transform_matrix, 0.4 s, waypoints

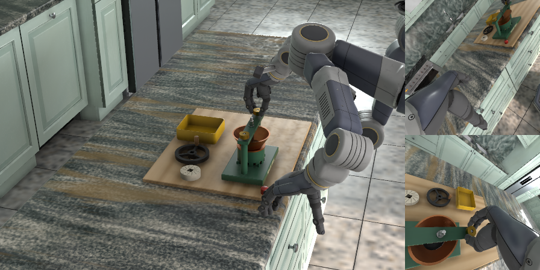R 484 -294 1040, -1 0 -100, 75 -66 -1, 18, tips 17 32 123, 24 64 125, 6 65 125, -10 40 62, -21 39 56. L 368 290 1084, 0 0 -100, -82 57 0, 96, tips 15 12 123, 21 -105 124, 4 -106 125, -13 -107 122, -28 -104 102. Base. Camera 384 1392 1865, 14 -87 -47, -99 -14 -3
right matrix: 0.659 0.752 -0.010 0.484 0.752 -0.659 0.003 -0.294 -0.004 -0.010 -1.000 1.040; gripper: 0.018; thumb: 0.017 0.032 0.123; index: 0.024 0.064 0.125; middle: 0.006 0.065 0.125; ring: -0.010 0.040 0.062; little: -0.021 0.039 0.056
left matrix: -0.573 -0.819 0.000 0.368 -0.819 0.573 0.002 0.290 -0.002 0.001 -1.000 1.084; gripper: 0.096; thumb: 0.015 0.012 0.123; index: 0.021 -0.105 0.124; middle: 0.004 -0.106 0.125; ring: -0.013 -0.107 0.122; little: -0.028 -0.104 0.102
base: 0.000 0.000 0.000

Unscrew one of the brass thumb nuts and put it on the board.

right matrix: -0.170 0.985 -0.011 0.483 0.985 0.170 -0.002 -0.296 0.000 -0.011 -1.000 1.041; gripper: 0.003; thumb: 0.018 0.062 0.110; index: 0.021 0.048 0.119; middle: 0.006 0.049 0.118; ring: -0.010 0.041 0.058; little: -0.021 0.040 0.052
left matrix: -0.574 -0.819 0.000 0.368 -0.819 0.574 0.002 0.290 -0.002 0.001 -1.000 1.084; index: 0.021 -0.106 0.124
